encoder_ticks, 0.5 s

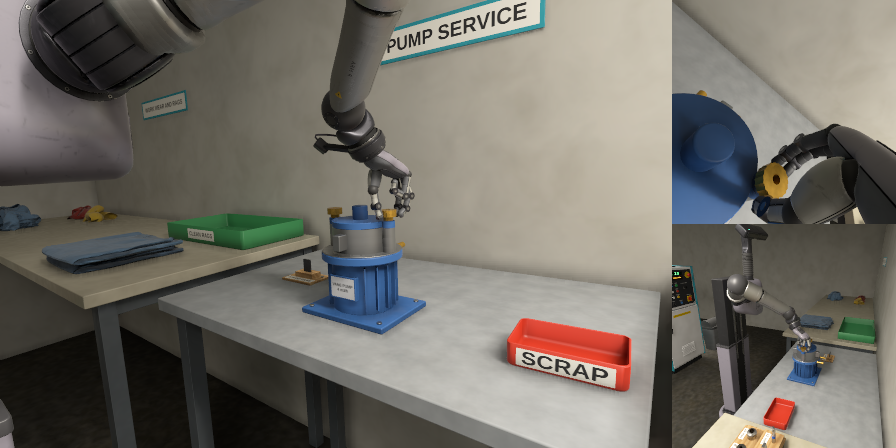R joints 128 53 32 121 54 55 -81, 488 -209 199, -1 0 -100, 95 -32 -1, 30, tips 13 18 104, 19 60 105, 5 60 105, -9 37 47. Torso joints 823. Base. Camera -114 -596 292, 75 64 -15, 64 -76 -5
3509,2652,2415,3428,2657,2678,1122,30,13,18,104,19,60,105,5,60,105,-9,37,47,823,0,0,2048

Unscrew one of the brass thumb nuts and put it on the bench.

3358,2426,2564,3182,3039,3067,1695,36,13,15,104,20,64,105,5,64,105,-9,34,55,823,0,0,2048
